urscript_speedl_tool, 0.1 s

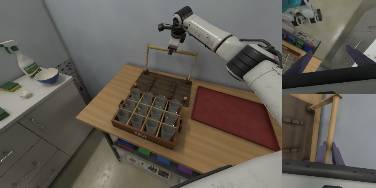R 191 315 690, 8 81 59, 31 -58 75, 19. L -394 200 77, 0 100 0, -96 0 -30, 128. Base. Head -17 46. Camera 522, 0 72 70, 100 0 0

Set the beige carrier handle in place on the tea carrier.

speedl(in_tool([0.023, -0.001, -0.163, 0.00, 0.00, 0.00]), a=5) # right
rq_move(233) # right
speedl(in_tool([0.000, 0.000, 0.000, 0.00, 0.00, 0.00]), a=5) # left
rq_move(0) # left
set_base([0.000, 0.000, 0.00])
set_head([0.00, 0.00])
